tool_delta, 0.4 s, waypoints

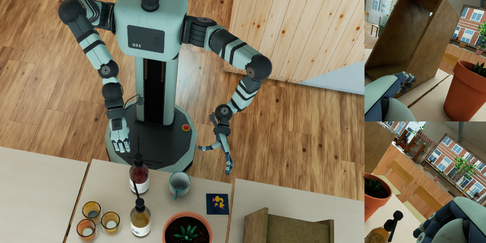R -101 1346 765, 23 92 -31, 2 -33 -95, 0, tips 18 37 68, 15 41 105, 5 37 63, -8 34 56. L 201 1520 821, -66 38 -65, -71 -3 70, 81, tips 13 31 89, 18 -110 90, 3 -111 91, -11 -111 88. Camera 1715, 5 83 55, 100 -6 0

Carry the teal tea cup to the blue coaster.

R524510531499476490500t500500500i500500500m500500500r500500500 L428556545498496504500t500500500i500500500m500500500r500501500
